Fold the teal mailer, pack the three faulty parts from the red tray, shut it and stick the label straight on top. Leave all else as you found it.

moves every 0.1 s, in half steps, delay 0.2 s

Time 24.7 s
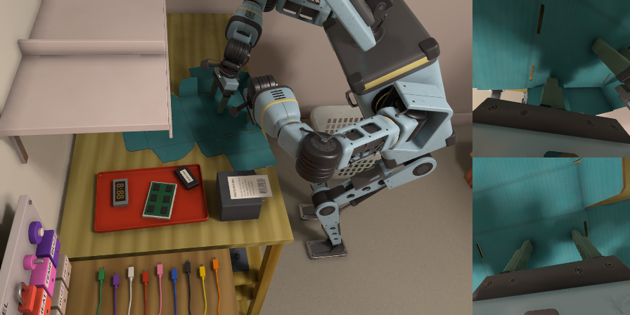C548 R503735521475596490466501594080e541666598 L531730499495593536465464587000e565673409

L472450426485502499500
L461486418484502499500
L447520418484500499500
L437544423484500499500e498510499
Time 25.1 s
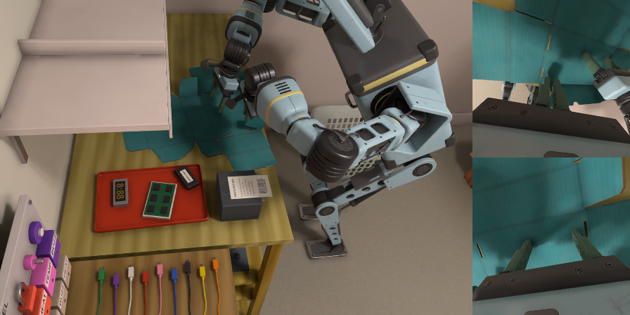C548 R503735521475596490466501594080e541667598 L527715486495595530465470589014e570666404

L428552437484500499500e485512514
L424554448484500499500e474514529
L431560461484500499500
L443560469485502501500
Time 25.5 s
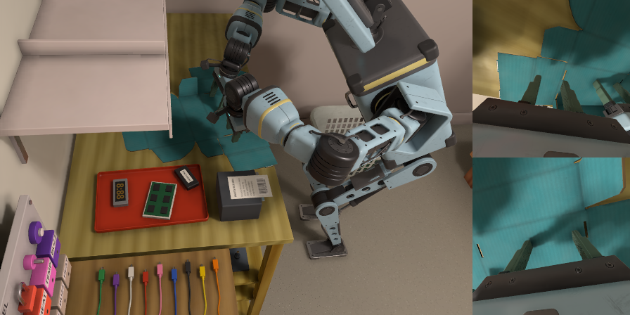C548 R503735521475596490466500594080e541667598 L514722469496598519465481592040e570668404

L466552483489500501500
L485536495
L496520499
hold
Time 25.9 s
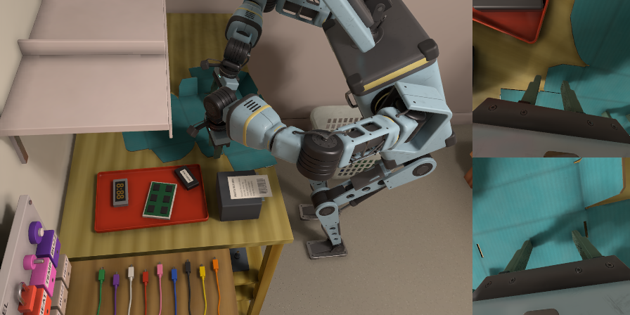C548 R503735521475596490466500594080e541667598 L503734462497600509466491593040e564672410

hold
L496506505
L494504513
L493502516502502501500
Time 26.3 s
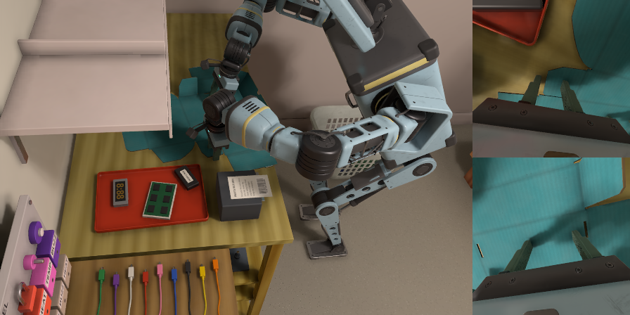C548 R503735521475596490466500594080e541667598 L503735462497600508465492593040e564673410

L492502518
L494498511
L496492507
L495484509
